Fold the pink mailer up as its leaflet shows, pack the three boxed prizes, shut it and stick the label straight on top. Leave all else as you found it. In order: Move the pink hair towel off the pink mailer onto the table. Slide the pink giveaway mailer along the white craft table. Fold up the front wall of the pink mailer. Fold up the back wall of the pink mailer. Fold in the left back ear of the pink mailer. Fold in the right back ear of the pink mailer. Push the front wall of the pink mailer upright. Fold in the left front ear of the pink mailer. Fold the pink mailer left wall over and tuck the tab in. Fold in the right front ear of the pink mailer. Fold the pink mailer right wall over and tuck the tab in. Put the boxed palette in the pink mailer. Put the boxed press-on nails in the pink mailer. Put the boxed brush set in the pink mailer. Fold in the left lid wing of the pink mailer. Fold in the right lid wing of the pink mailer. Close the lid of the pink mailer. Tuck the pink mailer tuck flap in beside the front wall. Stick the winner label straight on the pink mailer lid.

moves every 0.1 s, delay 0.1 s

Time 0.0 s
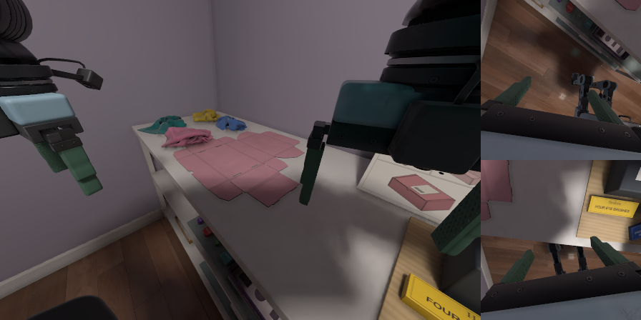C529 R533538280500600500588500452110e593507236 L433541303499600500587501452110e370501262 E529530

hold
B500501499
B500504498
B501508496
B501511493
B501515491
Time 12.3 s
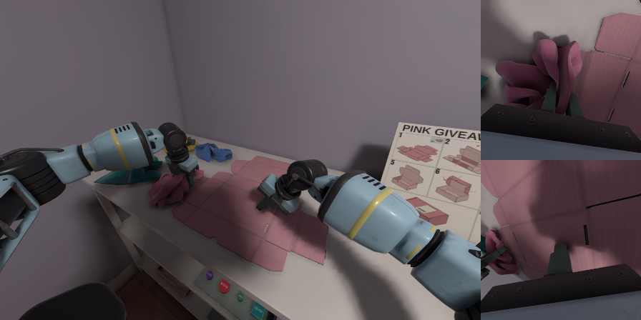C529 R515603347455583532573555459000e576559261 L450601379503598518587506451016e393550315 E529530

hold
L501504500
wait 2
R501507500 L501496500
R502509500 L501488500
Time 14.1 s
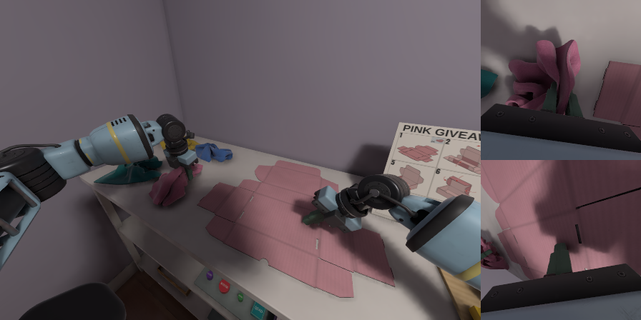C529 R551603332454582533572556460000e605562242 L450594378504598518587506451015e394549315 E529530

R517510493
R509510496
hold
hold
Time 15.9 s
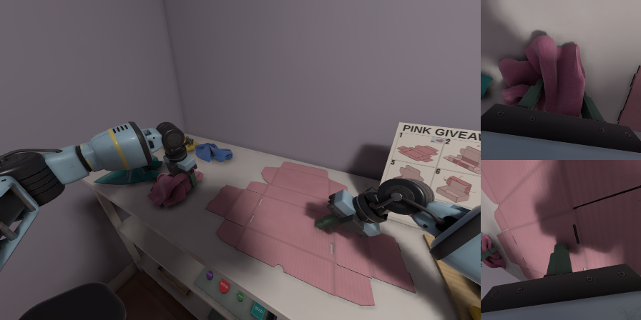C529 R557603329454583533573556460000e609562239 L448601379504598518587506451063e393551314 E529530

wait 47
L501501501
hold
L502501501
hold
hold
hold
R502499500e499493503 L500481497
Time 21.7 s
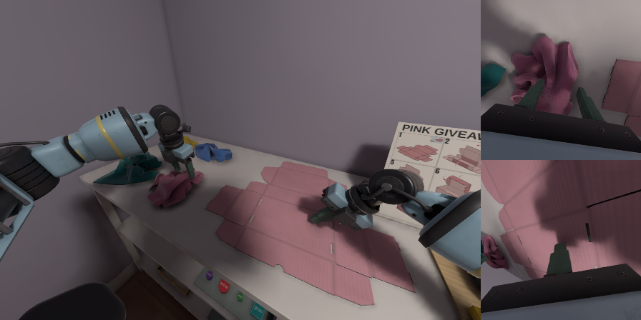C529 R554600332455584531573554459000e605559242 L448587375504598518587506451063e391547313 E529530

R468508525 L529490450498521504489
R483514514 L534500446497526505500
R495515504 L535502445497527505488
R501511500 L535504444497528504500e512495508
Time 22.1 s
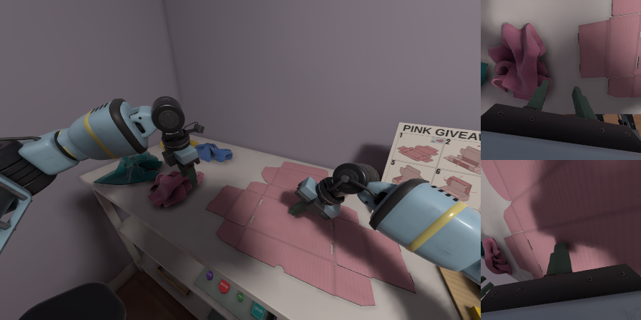C529 R541603342455584531573554459000e593560252 L461579352503599514567509426039e391544313 E529530

L534505445496528503489
R501510500 L534505445496527503500
L536505445496527503489
L539507449496528503500
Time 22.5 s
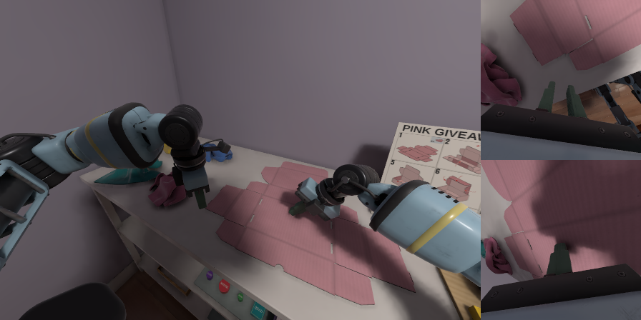C529 R541603342455583532573555459000e593560252 L474580331502599510536509407023e398543317 E529530

L542512453496528502488e545497517
L546517459496527502500e552499516
L549521464496527501500e557505514
L547528470496525501500
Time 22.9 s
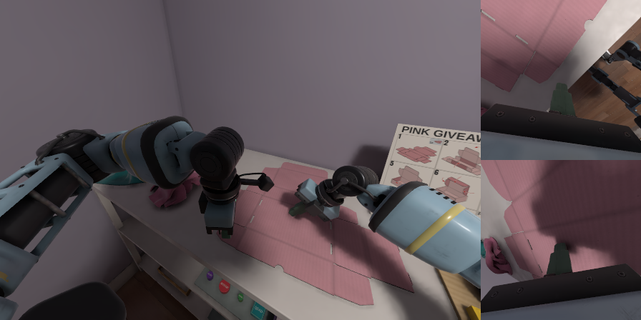C529 R541604342455583532573555459000e593561252 L495587309500600504489504401000e418543325 E529530

L541534477497521500500
L530535487498512499500
L517533496
L507525501
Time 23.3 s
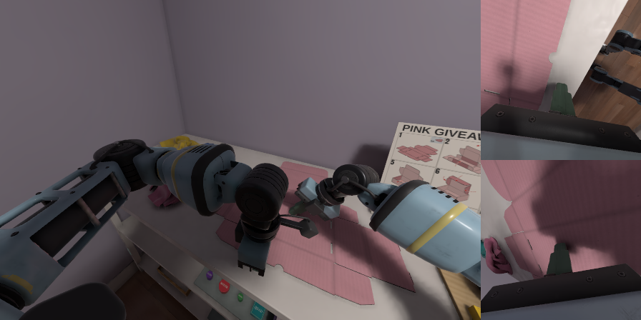C529 R540603342455583532573555459000e593560252 L510600300500600501465500406000e438549328 E529530

L502516502500500500500
L500509502
hold
L500510502
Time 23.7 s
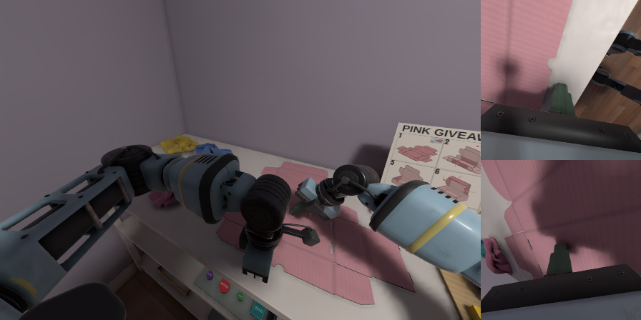C529 R541603342455583532573555459000e593560252 L512604300500600501465501406000e440552328 E529530

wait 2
E492502
E468509
E436518
E406526
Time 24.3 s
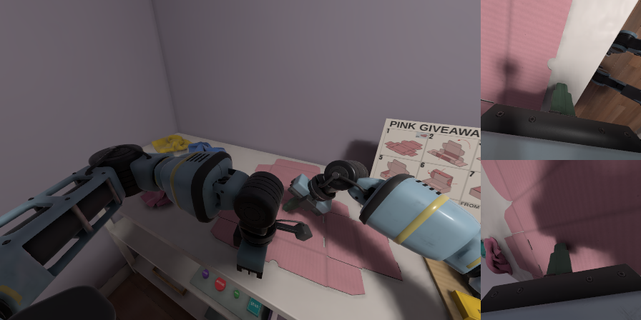C530 R532603345453583529576555465000e591560259 L506603301499600501472501404000e433552323 E525531

E389530
E390529
E411524
E444515
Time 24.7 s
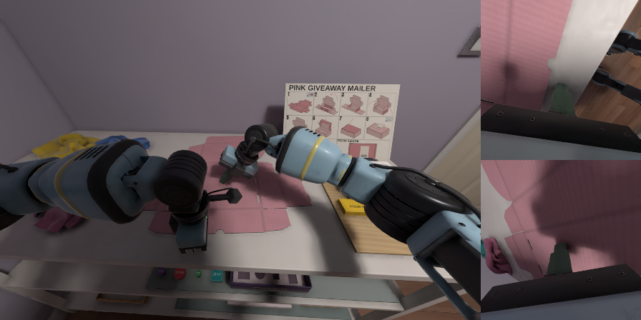C538 R477600347445583505583555502000e568557296 L474600296499600501517501401000e398549284 E499538

hold
hold
hold
hold
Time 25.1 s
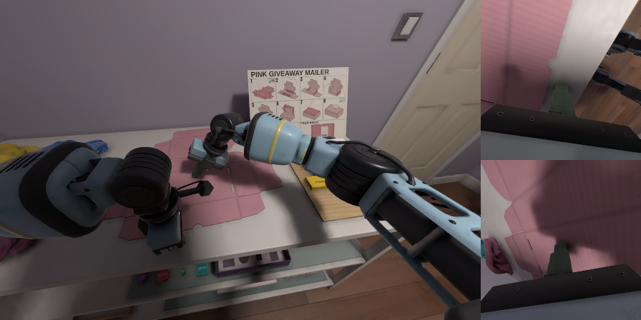C540 R461599343445583497582555514000e558557305 L464600292499600501531501405000e391548270 E491540

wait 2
R500515501 L498505507
R500519501 L496502513
R501519501 L495501517
L496500515501500498500e497497498
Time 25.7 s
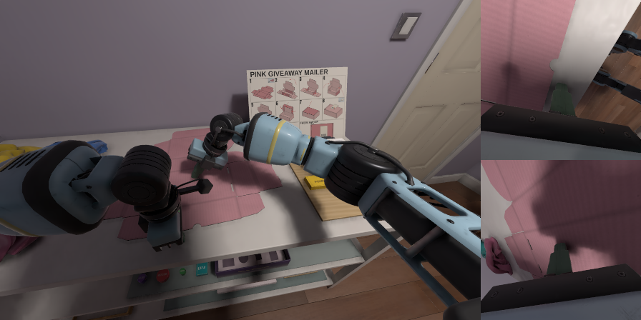C540 R460599343444583497582556514000e557557306 L464600294499600500531500405000e391548270 E491540

L497499510502500493500
L497496509504499486500
R500519500 L497492509506498479500
L497489509509499476500
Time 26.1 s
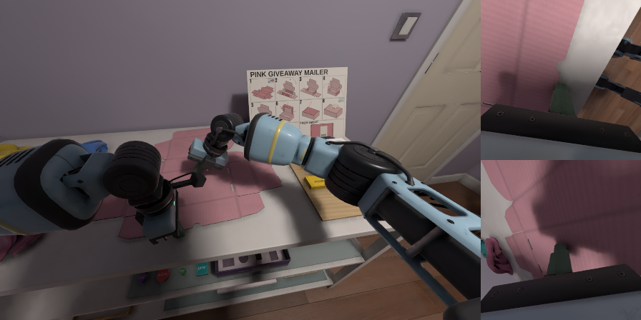C540 R461599344444583498582556514000e558557306 L463599296510599501530498405000e387550266 E491540

L496485512517500486500
L495481516525500500500
L495479522526497506500
L494480527523493505500e499488500
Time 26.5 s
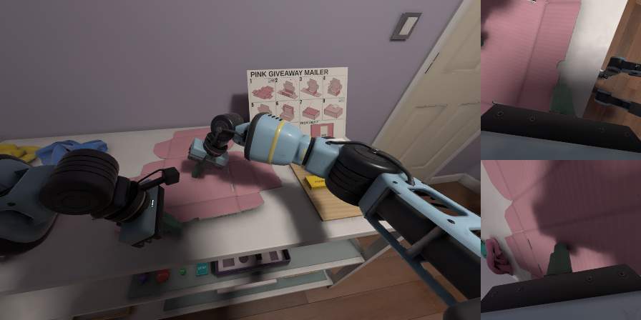C540 R461599344444583498582556514000e558557306 L463594298529593522529513405000e377552256 E491540

L493483530515494503500e501489502
L492489531506497501500
L492494531
L491498531
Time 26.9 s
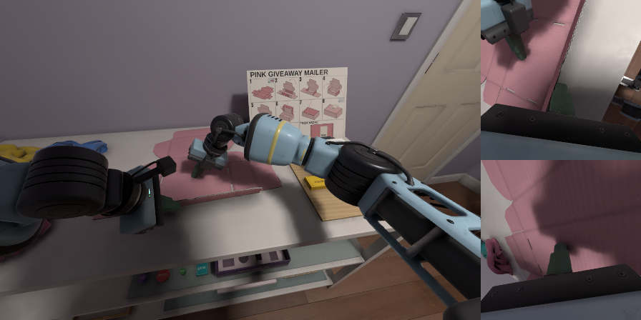C540 R460600344444583498582556514000e558557306 L461586307523587543533535412000e377548256 E491540

L491504530
L491509528
L492514526
L493517522
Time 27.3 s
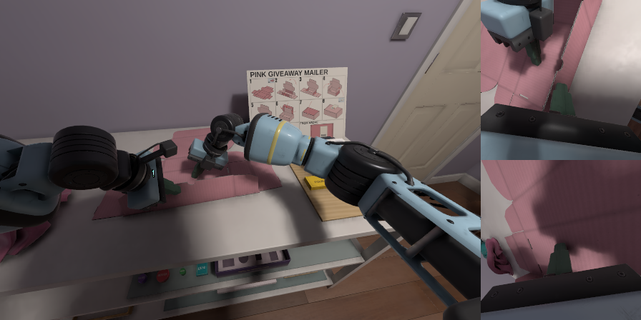C540 R460600344444583498582556514000e558557305 L458586320523587544533535412000e379549258 E491540

L495514514
L497507504
L500496491
L501484481499498500500e496487496
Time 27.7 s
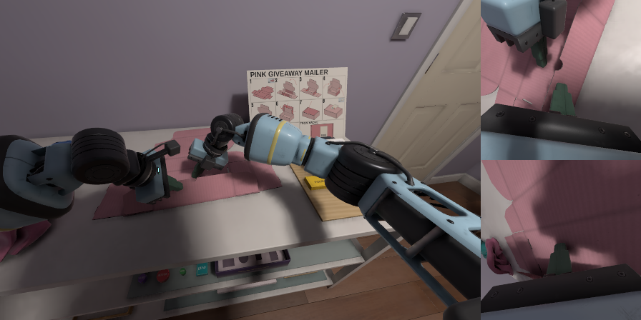C540 R460600344444583498582556514000e558557305 L457590325523587544533535412000e380551259 E491540

L492467486496493499500e493478494
L478457500492486497500
L463473517486476494500
L452497531481467493500
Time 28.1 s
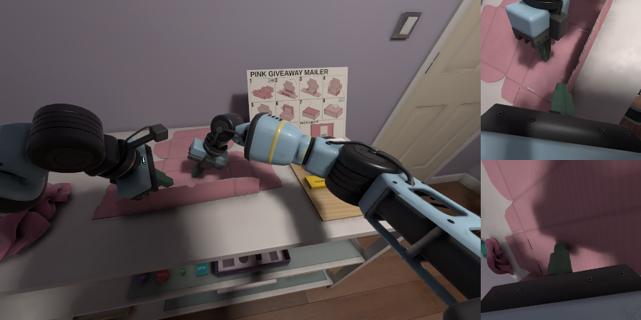C540 R461599344444583498582556513000e558557305 L453577320520589541543530415000e378543257 E491540

L446508538479462494500
L448511537481462496500
L450512535483462498500e516493516
L453513534485463500500
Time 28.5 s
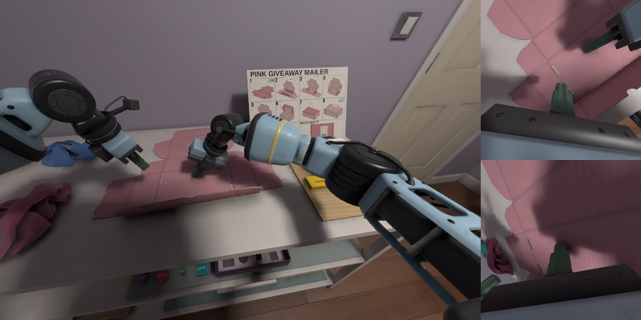C540 R461599344444583498582556513000e558557305 L432577334511597523584503446000e381542261 E491540

L460519530487466502500
L469530524488469503500
L474536521490471503500
L478537519494480503500
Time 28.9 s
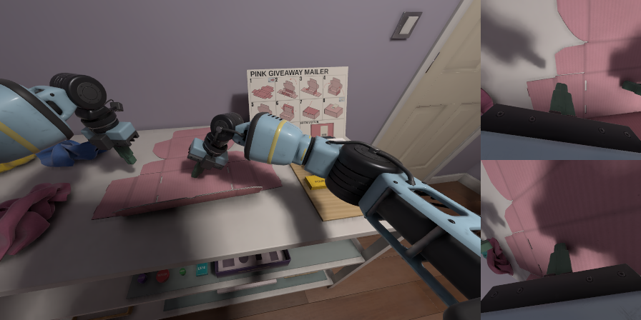C540 R461599343444583498582556513000e558557305 L415584346503600505600497495000e392542270 E491540

L483536515497491502500
L490527510
L496517505
L500508502500500501500
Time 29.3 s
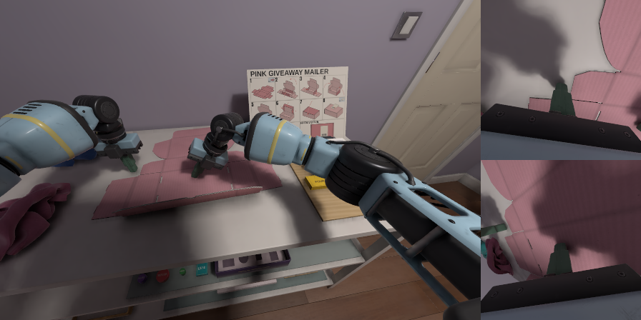C540 R461599343444583498582556513000e558557305 L408598351500600499599500514000e400547275 E491540

hold
L500506501500500500500
hold
hold
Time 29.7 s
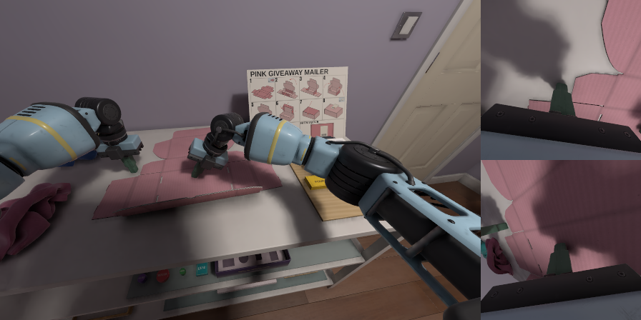C540 R460599344444583498582556514000e558557305 L408599352500600500599500514000e400548276 E491540

L504503502
L508501503500501500500
L512501504
L511500505501500500500
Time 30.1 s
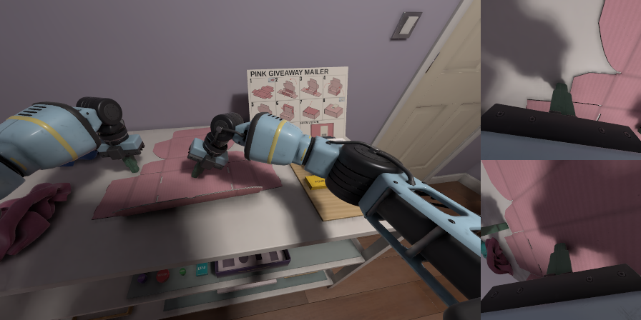C540 R461599344444583498582556514000e558557305 L409598352500600500599500514000e401548276 E491540

L506499504506500501500e489496493
L505497504513501502500
L505494503519501503500
L506492502523501504500
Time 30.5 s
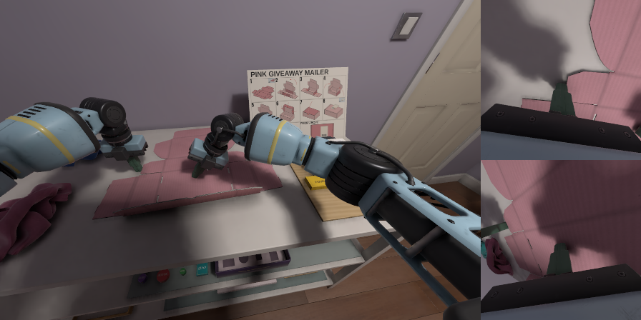C540 R461599344444583498582556513000e558557305 L411598353496599509599502514000e396547273 E491540

L509489502519497495500
L512485503511493481500
L517483504507494473500
L521483505506498473500
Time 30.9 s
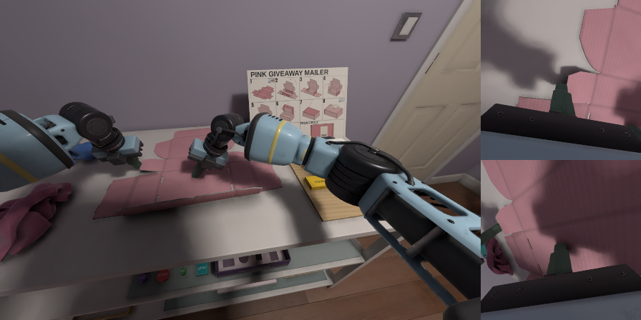C540 R461599344444583498582556513000e558557305 L413593353502594535597491520000e383549263 E491540

L524486506504500481500e497502498
L524488507501500491500
L524490508498501497500
L525496508494503498500
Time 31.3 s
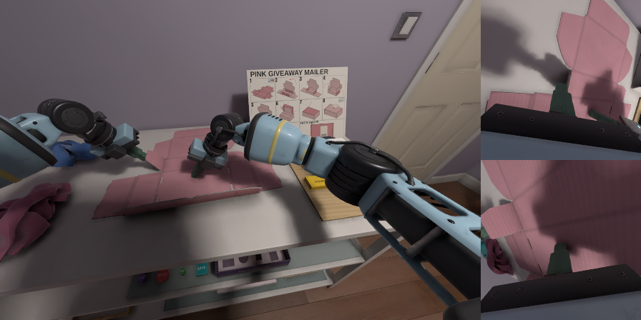C540 R460599344444583498582556514000e558557305 L422586355526587541591463521000e382550261 E491540

L526502508492503498500
L526508507492503498500
L523514507492503498500
L520519506492504498500
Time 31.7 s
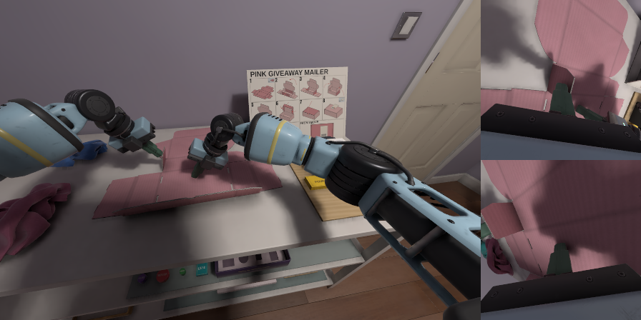C540 R460599344444583498582556514000e558557305 L434585358530590531591463521000e391549269 E491540

L521519506494503499500
L525517507
L521513507
L510510504
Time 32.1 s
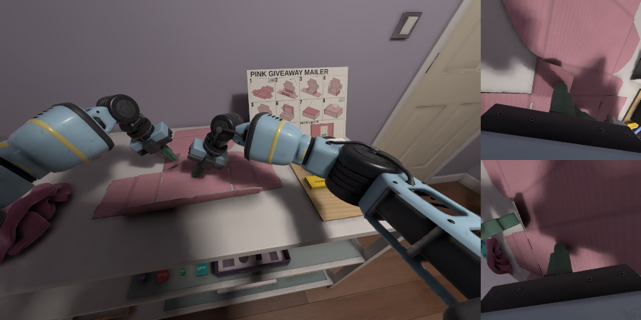C540 R461599344444583498582556514000e558557305 L444592360533592522591463520000e401551276 E491540

L501507502
hold
L489495499
L475484496e484489492
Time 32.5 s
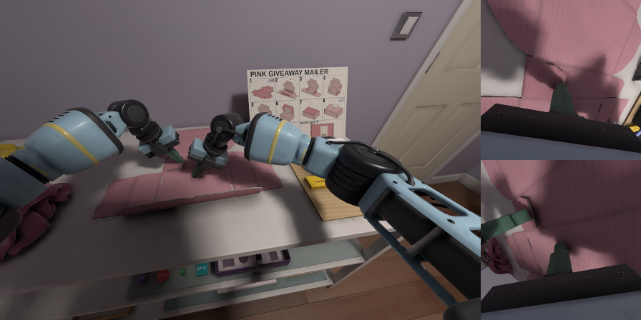C540 R461599344444583498582556514000e558557305 L447595360532592522591463520000e403553277 E491540

L467479495e482486491
L469481495499500500512
L477481497498500506500
L485478500496500516533
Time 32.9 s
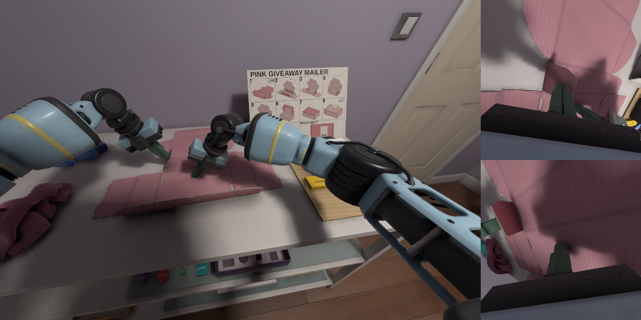C540 R461599344444583498582556514000e558557305 L435587358532592522591463520008e396548273 E491540

L492478506495500523500
L495482512494500525500
L497489512495500519500
L499496507
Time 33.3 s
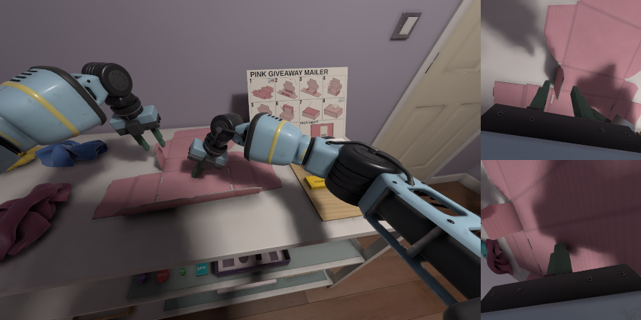C540 R460599344444583498582556514000e558557305 L430577359504599515597493522041e407538279 E491540

hold
hold
hold
hold
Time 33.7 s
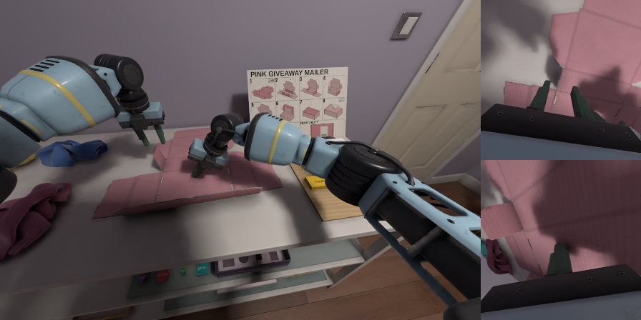C540 R461599344444583498582556514000e558557305 L430576361497599513597500522041e412536280 E491540

hold
L499502502
L499503502
L499503502
hold
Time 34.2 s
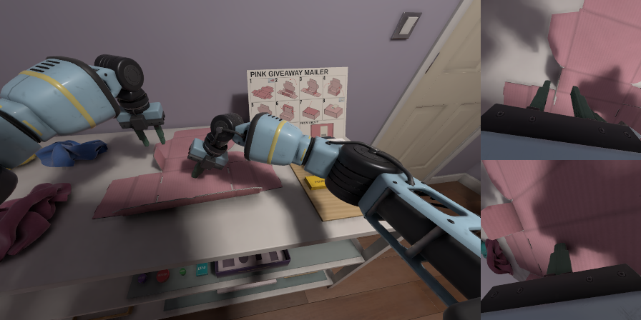C540 R461599344444583498582556514000e558557305 L430576361497599513597500522041e412536280 E491540

hold
L499503502500500500496
R501519499503501498500 L500514502500501500500
R501519498507503499500 L500526503500501500496
R501519498509504499500 L499530504500501500496
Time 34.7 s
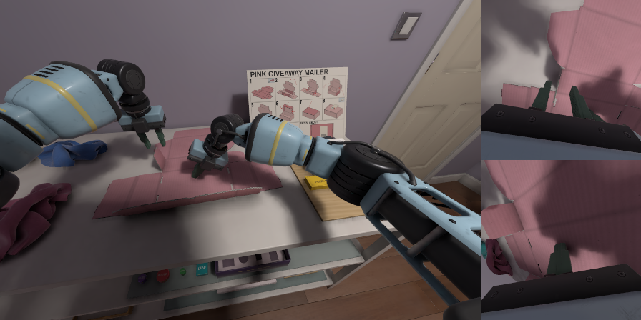C540 R461599344443582502582556515000e559557306 L430580361497599514598500521036e412537280 E491540

R501519498508503499500 L498526504
R501519498505502499500 L499516503499500500496
hold
L500501502500500500496
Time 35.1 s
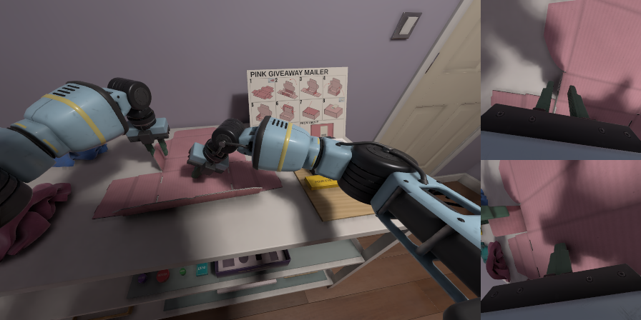C540 R461599343441580514581556518000e564556306 L430588362497599513598501521029e412542281 E491540

R501520499498500497500
L499502502500500500496
Le500496500
L500502501500500500496
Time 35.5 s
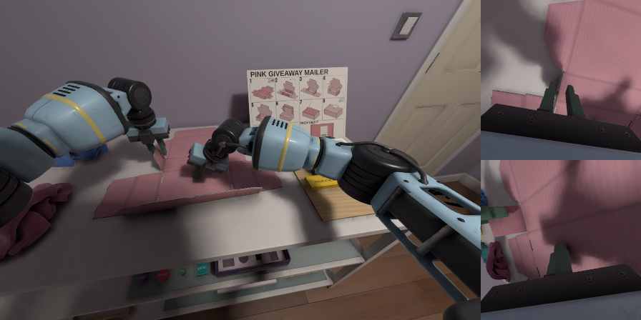C540 R461599344441580514581556518000e564556306 L430588362496599514598501521021e412542281 E491540

hold
L499501502500500500496
hold
L499502502499500499497
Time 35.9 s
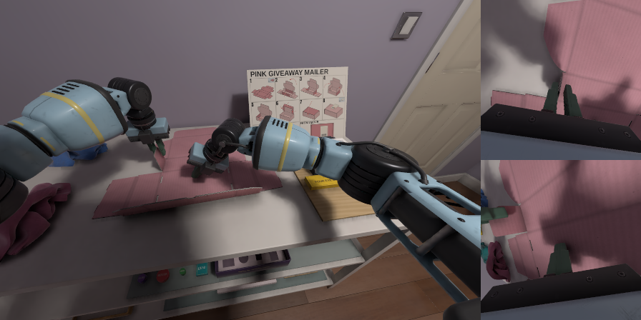C540 R461599343441580514581556518000e564556306 L430588362496599514598501521013e411541281 E491540

hold
L500502501500500500497
hold
L499502501500500500497
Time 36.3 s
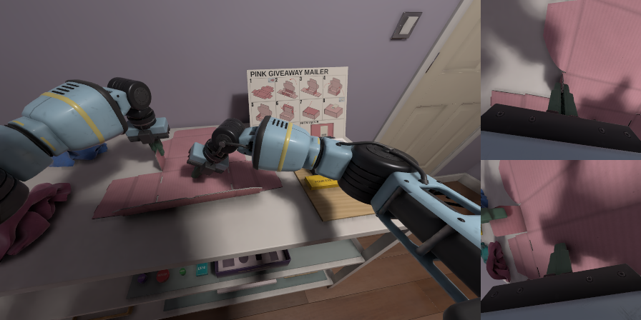C540 R461599343441580514581556518000e564556306 L430588362497599514598500521003e412541281 E491540

hold
hold
L499501501500500500506
L500498497502500501500
L501495492504500501500
